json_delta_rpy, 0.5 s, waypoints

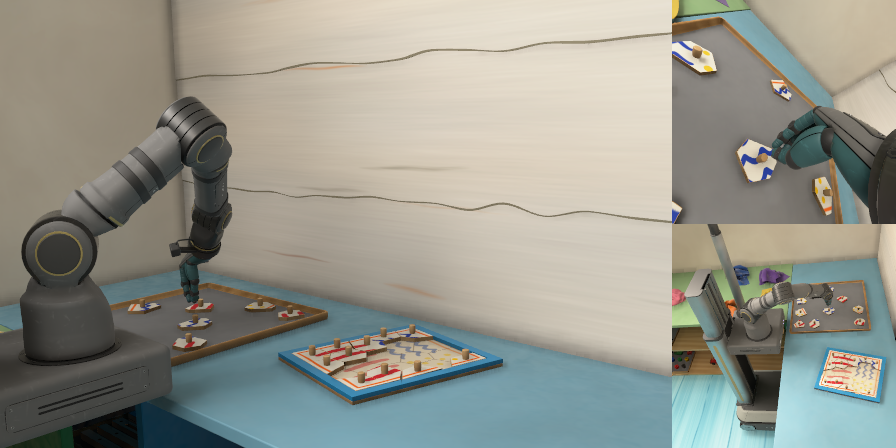R 434 237 829, 0 0 -100, 23 97 0, 0, tips 12 35 103, 18 45 105, 3 44 103. Base. Camera -435 -1113 1228, 68 71 -16, 72 -69 -3

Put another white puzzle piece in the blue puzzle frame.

{"arm": {"position": {"x": -0.3, "y": 0.1, "z": -9.0}, "grip": 0.13, "thumb": {"thumb_x": 0.2, "thumb_y": -9.3, "thumb_z": 0.9}, "index": {"index_x": 0.0, "index_y": 8.5, "index_z": 0.9}, "middle": {"middle_x": 0.0, "middle_y": 9.4, "middle_z": 1.8}}, "base": {"forward": 0.2, "left": 0.2, "turn_left": 0.0}}
